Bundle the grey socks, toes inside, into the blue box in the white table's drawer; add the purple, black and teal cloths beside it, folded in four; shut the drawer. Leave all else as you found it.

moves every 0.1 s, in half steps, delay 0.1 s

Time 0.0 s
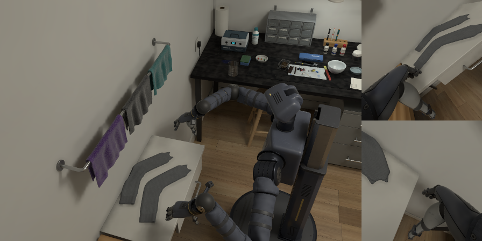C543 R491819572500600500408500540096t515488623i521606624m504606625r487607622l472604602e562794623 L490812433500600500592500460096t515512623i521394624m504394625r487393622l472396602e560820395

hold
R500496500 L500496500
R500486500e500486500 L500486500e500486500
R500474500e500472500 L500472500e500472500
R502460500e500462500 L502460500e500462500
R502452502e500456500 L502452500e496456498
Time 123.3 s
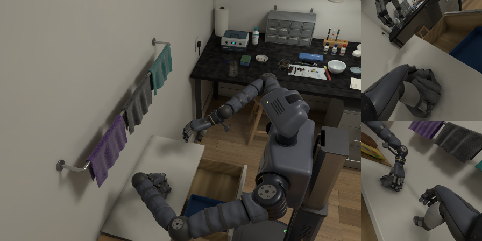C543 R500799534455588487416453474040t515520624i521575625m504574625r487575622l473577610e603760599 L459830480498600499454498411078t516494626i520406625m504396622r488387618l472391599e489771397

Lt499522495i501485497m500494500l499500500
Lt500520497i501493500m500498502r500504502l499502501
L500508496t500513497i500497500
L500504498t500501500i500502501m499501502r499505502l500503502
Lt500497501m500501500r499505501
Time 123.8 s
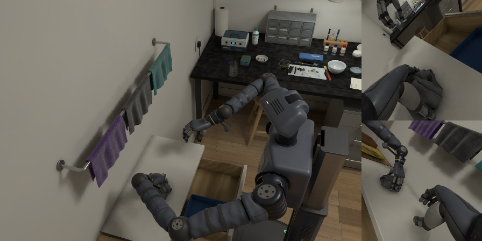C543 R500799534455588487416453474040t515520624i521575625m504574625r487575622l473577610e603760599 L459830480500600501454500411096t515516622i521394624m504391624r488391620l472397603e490772396

L500504502t500480505i500508502m500506501r500507501l500502501
Lt501465505i500514503m500510501
L500504498t501459502i499519503m500514502
Lt501477501i500509501m500508501r500505500l500503502
Lt500495500i500498499m500502501r500506500l500504502
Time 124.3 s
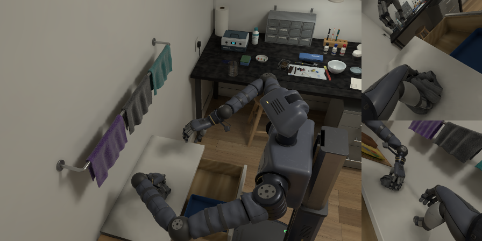C543 R500799534455588487416453474040t515520624i521575625m504574625r487575622l473577610e603760599 L459829480499600500454500411056t515483627i520418629m504405626r488400622l472400605e489771397

Lt500507499i501491498m500498500r500505500l500504502
Lt500511499i501490498m500497500
Lt500513499i500490497
Lt500512499i500491497r500502500
Lt500509499i500491498m500499500
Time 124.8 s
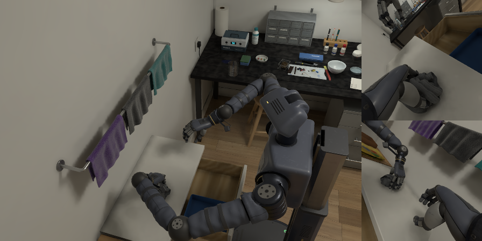C543 R500799534455588487416453474040t515520624i521575625m504574625r487575622l473577610e603760599 L459830481499600500454500411072t515494626i520412629m504402626r488404622l472404607e489772397

Lt500506499i501492497m500499500r500501500l500501500
hold
Lt500503500i500495498
Lt500502499i500497499
hold
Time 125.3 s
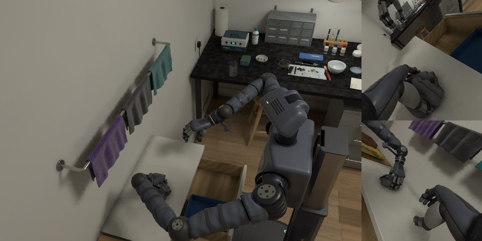C543 R500799534455588487416453474040t515520624i521575625m504574625r487575622l473577610e603760599 L459830480500600501454501411086t515503625i521403626m504401625r488406622l473408608e490772396

hold
Lr500501500
Li500501500r500502500l499497499
Lm499500500l499498499
L502504500r499500500l499497499
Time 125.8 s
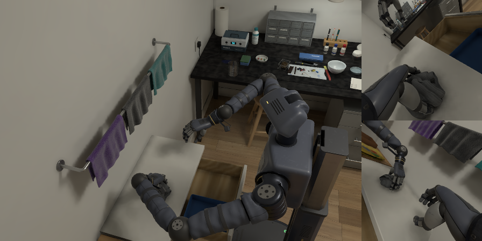C543 R500799534455588487416453474040t515520624i521575625m504574625r487575622l473577610e603760599 L459830480500600501454501411086t515503624i521404626m504401625r488407621l473407608e490772396

Lm500502500r500496500l500495498
L500502498t500495501i500502500m500501500r500501500l500498499
L500500498t500490501i500504500m500503500
Lt500483501i500507501m500505500l500502501
L500498500t501481500i500510501m500506500r500502500
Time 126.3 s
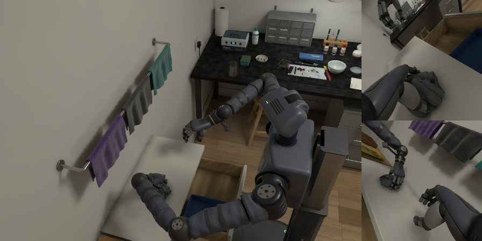C543 R500799534455588487416453474040t515520624i521575625m504574625r487575622l473577610e603760599 L459830480500600500454500411073t515494625i521408626m504404625r487407621l472406607e489772396

Lt501484499i500509500m500506500r500503500l500503501
Lt500492499m500505500r500506500l500505502
Lt500499499m500504500
Lt499506500i500498500m500501500r500502500l500501500
Lt499512500i500494500m500499500r500498500l500498499
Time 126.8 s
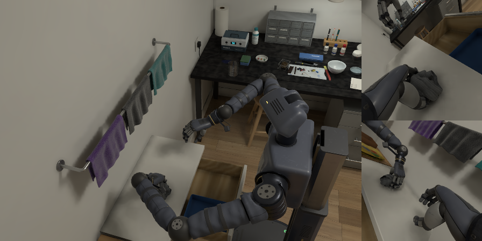C543 R500799534455588487416453474040t515520624i521575625m504574625r487575622l473577610e603760599 L459830480500600500454500411054t516483625i521416626m504411625r487413621l472411609e489772397

Lt499514499i500493499r500497500l500497499
Lt500510499
Lt500505500
Lt500497500i500502500m500501500r500506500l500504501
Lt500489500i500505500m500502500
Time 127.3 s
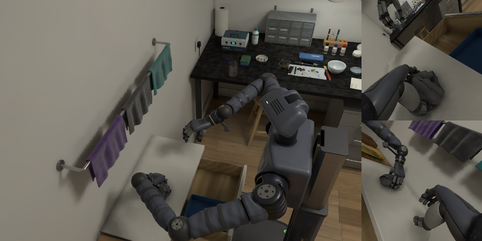C543 R500799534455588487416453474040t515520624i521575625m504574625r487575622l473577610e603760599 L459830480500600500454500411071t515496624i521410625m504410625r487411621l472410609e489772397

Lt501483500i500508501m500504500l500504500
Lt501482499i500510500m500506500r500503500l500503500
Lt501487499i500508500m500507500r500505500l500504500
Lt500494499i500506500m500506500r500507500l500507500
Li500504500m500505500r500506500
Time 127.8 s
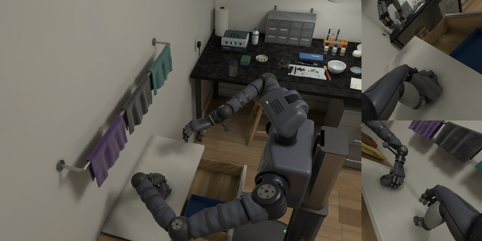C543 R500799534455588487416453474040t515520624i521575625m504574625r487575622l473577610e603760599 L459830480500600500454500411041t516476624i521422625m504418625r487419622l473418610e489772397

Lt499503500i500501500m500502500r500502500l500501500
Lt499509501i500497500m500499500r500498500l500497500
Lt499511501i500495500r500497500l500495500
Lt499509501r500497500l500497500
hold
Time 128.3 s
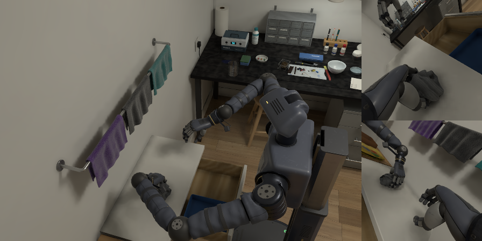C543 R500799534455588487416453474040t515520624i521575625m504574625r487575622l473577610e603760599 L459830480500600500454500411053t515487625i521419625m504419625r487419622l472416609e489772397

Lt500497500i500501500r500505500l500505500
Lt501488499i500505500m500502500r500506500l500506500
Lt501481497i500509499m500504499
Lt501480496i500510499m500506499r500503500l500503500
Lt501484496i500510498m500507499r500505500l500504500
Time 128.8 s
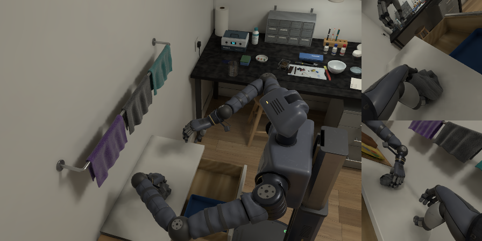C543 R500799534455588487416453474040t515520624i521575625m504574625r487575622l473577610e603760599 L459830480500600500454500411028t516469622i521428625m504423624r487424622l472423609e489772397

Lt500492499i500507499m500506500r500506500l500505500
Lt500494499i500506499m500505500r500506500l500505500
Lt500497500i500504500m500504500r500505500l500505500
Lt500492498i500506499m500505499r500504500l500504500
Li500506499r500504500l500503500
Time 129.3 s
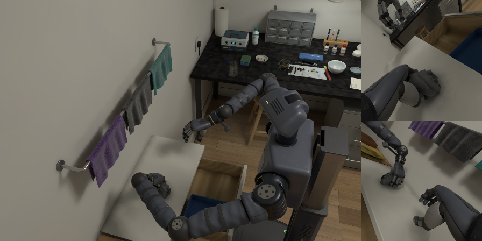C543 R500799534455588487416453474040t515520624i521575625m504574625r487575622l473577610e603760599 L459830480500600500454500411018t516465622i521433624m504431624r487432622l472430609e489772397

Lt500494499m500503500l500503500
Lt500499500i500503500r500503500
Lt500501501m500501501r500503500l501502500
Lt499502500i500501500l501502500
Lt499501500i500501500r500503500
Lt499501500
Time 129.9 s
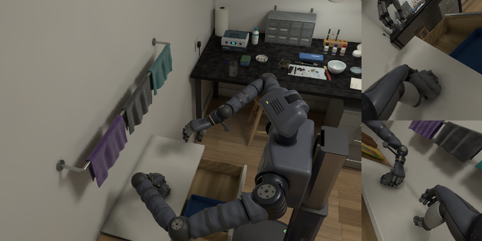C543 R500799534455588487416453474040t515520624i521575625m504574625r487575622l473577610e603760599 L459830480500600500454500411022t516470623i521433625m504432625r487436622l473434609e489772397

Ll500501500
Li500501500
hold
L500496500t500493499i500504500m500502500
L500490500t501486496i500508498m500503499
L502474498t501482495i500510498m500504499
L506460498t501487496i500508498m500504499r501502499l500501500
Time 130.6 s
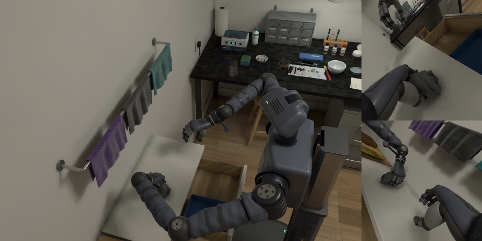C543 R500799534455588486416453474040t515520624i521575625m504574625r487575622l473577610e603760599 L460826480500600500454500411014t516464622i521435625m504434625r487436622l473435609e489771396

L510454497t500491498i500506499
L514456495500498498500t500495499i499504499m500502500r500503499l500502500
L517468493500496498500t500497500m500501500
L522482494t500498500i500503500l500502500e502486478
L525492492500496500500t500499500i500502500
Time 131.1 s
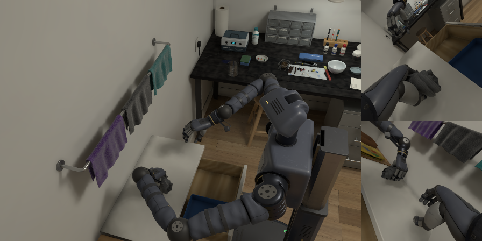C543 R500799534455588486416453474040t515520624i521575625m504574625r487575622l473577610e603760599 L464818479500600500455500411017t516467624i521435625m504435625r487438622l472437610e489766391

L533494491500494500500r500502500
L539494487l500501500
L543494487502496500500t500498500
L547496486500496500500t500499500r501502500
L551496486500496498500i500502499
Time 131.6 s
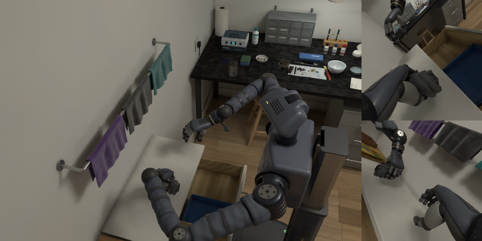C543 R500799534455588486416453474040t515520624i521575625m504574625r487575622l473577610e603760599 L476816476500600500459500409020t516470625i521435626m504435625r487439622l472438610e492766383

L551496486500496498500e511492467
L549498486500494500500e511490467
L549498484500494500500
L549500484i500501500
L545500486500496500500
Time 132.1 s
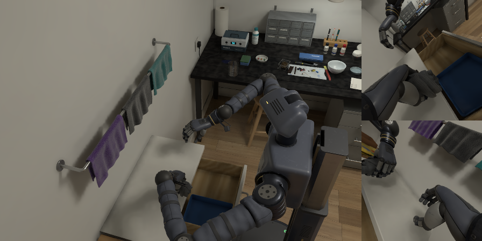C543 R500799534455588486416453474040t515520624i521575625m504574625r487575622l473577610e603761599 L488816472500600500463500407020t516470625i521435625m504435625r488440622l472438610e495764374

L545502486500496500500
L547504486500496498500
L549506484500496498500
L549510484500496500500
L549512484500496500500e512498479
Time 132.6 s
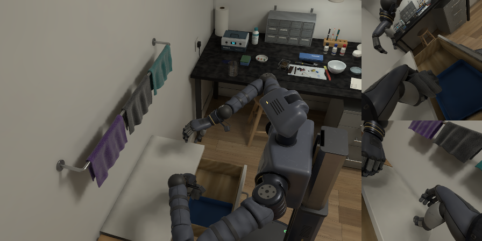C543 R500799534455588486416453474040t515520624i521575625m504574625r487575622l473577610e603761599 L500817468500600500467500406020t516470625i521434625m504435625r488440622l472438610e499765368

L547514486500496500500e511498483
L545516486500496500500
L539518489500496500500
L533520489500496500500
L525520492500496500500
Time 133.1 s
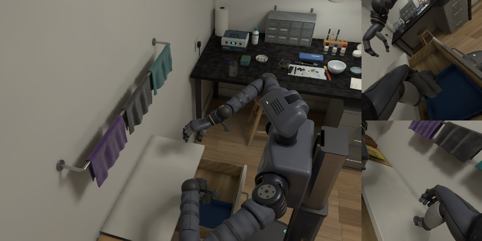C543 R500799534455588487416453474040t515520624i521575625m504574625r487575622l473577610e603761599 L512822465500600500470500404020t516470625i521434625m504435625r488440622l472439610e501766364

L518522495500496500500
L512528495
L510534497
L506540498
L506544498
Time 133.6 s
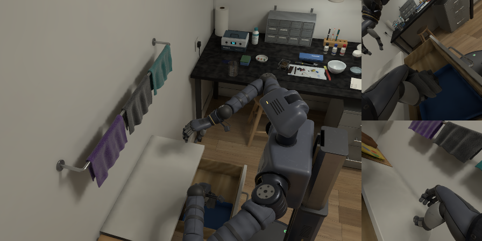C543 R500799534455588487416453474040t515520624i521575625m504574625r487575622l473577610e603761599 L515831464500600500472500404020t516470625i521434625m504435625r488440622l472439610e503770363

L504544498
L502540500
L502532500
L500522500
L500512500
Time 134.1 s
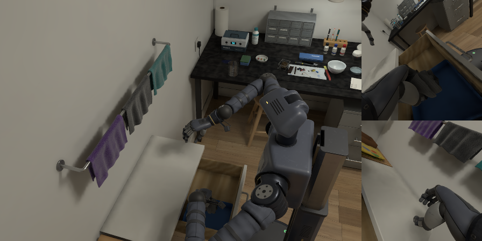C543 R500799534455588487416453474040t515520624i521575625m504574625r487575622l473577610e603761599 L515840463500600500472500404020t516470625i521434625m504435625r488440622l472439610e504774364

hold
hold
hold
L500506500
L500516500
L500526500
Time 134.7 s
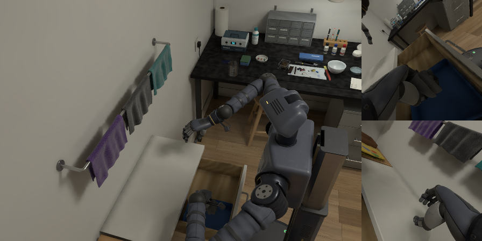C543 R500799534455588487416453474040t515520624i521575625m504574625r487575622l473577610e603761599 L516842464500600500472500404020t516470625i521434625m504435625r488440622l472439610e504775364

L500532500e500510504
L500534500e498508506
L500534500
L500534498
L500534500
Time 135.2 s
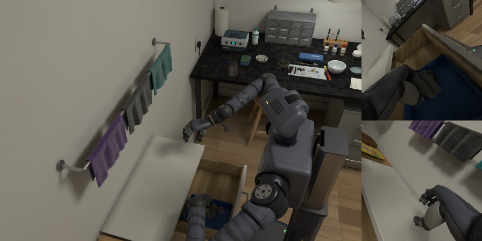C543 R500799534455588487416453474040t515520624i521575625m504574625r487575622l473577610e603761599 L515851464500600500472500404020t516470625i521434625m504435625r488440622l472439610e504778366

L500532500
L500526500
L500520498
L500514500
hold
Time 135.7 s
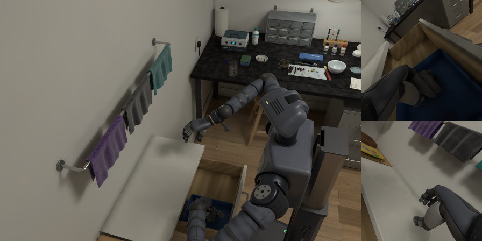C543 R500799534455588487416453474040t515520624i521575625m504574625r487575622l473577610e603761599 L515858463500600500472500404020t516470625i521434625m504435625r488440622l472439610e505781367

hold
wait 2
L500502500
L500504500
L500506500
L500508500
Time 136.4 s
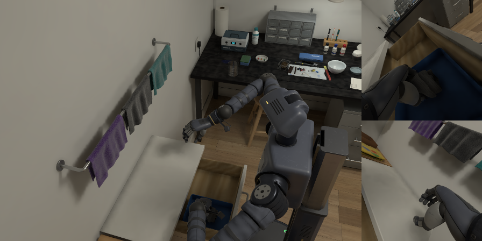C543 R500799534455588487416453474040t515520624i521575625m504574625r487575622l473577610e603761599 L515859464500600500472500404020t516470625i521434625m504435625r488440622l472439610e505782367

L502508500
L502508500
L500508500
L500508498
L500508498
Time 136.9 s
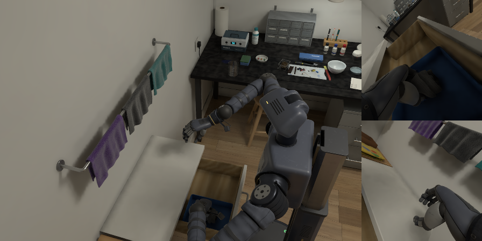C543 R500799534455588487416453474040t515520624i521575625m504574625r487575622l473577610e603761599 L516861464500600500472500404020t516470625i521434625m504435625r488440622l472439610e505783368

L500508500
L500508500
L500508500
L500508500
L500500500
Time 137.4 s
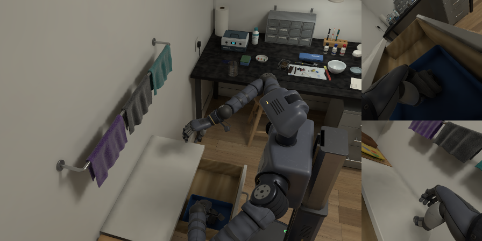C543 R500799534455588487416453474040t515520624i521575625m504574625r487575622l473577610e603760599 L516862464500600500472500404020t516470625i521435625m504435625r488440622l472439610e505783368

hold
hold
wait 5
Lt499498500
L500500498t499500500i500501500m500499501r500498500l500497500
Lt499502500i500499500r500495500l500494500
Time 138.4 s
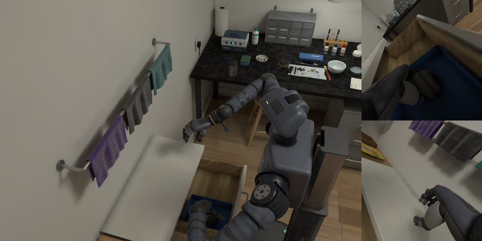C543 R500799534455588487416453474040t515520624i521575625m504574625r487575622l473577610e603761599 L516862464500600500472500404020t516470625i521435625m504435625r488440622l472438610e505783368

Lt500503499m500499500r500494499l500493500
Lr500495499
hold
L500498500t500501500i500499500m500499500l500499500
hold
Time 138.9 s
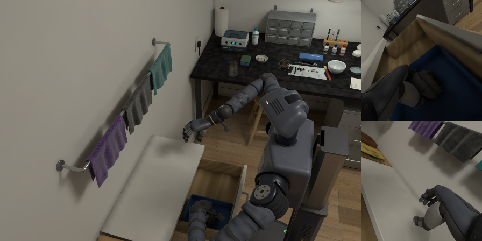C543 R500799534455588487416453474040t515520624i521575625m504574625r487575622l473577610e603761599 L515862463500600500472500404028t515475624i521432626m504432625r488432621l472430610e505783368

Lt499502500i500498500m500498500r500499500l500498500
L500498500
Lt499503500i500499500m500498500r500498500l500498500
Lt500502500i500499500
L500498498t500502500i500498500m500498500r500498500l500498500
Li500499500
Lt500501500i500498500m500498500r500498500l500498500
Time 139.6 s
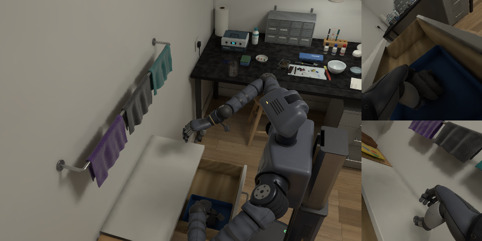C543 R500799534455588487416453474040t515520624i521575625m504574625r487575622l473577610e603761599 L515862463500600500472500404035t515479624i521429626m504429625r488428621l472427610e506783367

Li500499500
Lt500505500i500494500m500494500r500494500l500493500
Lm500494500
hold
hold
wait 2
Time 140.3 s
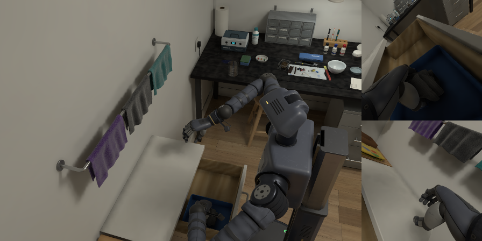C543 R500799534455588487416453474040t515520624i521575625m504574625r487575622l473577610e603761599 L515862463500600500472500404046t514483624i521423626m504423626r488422621l472420610e506783367

Lt501506500i500494500m500494500r500494500l501494500
hold
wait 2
Lt500506500i500494500m500494500r500494500l500495499
hold
hold
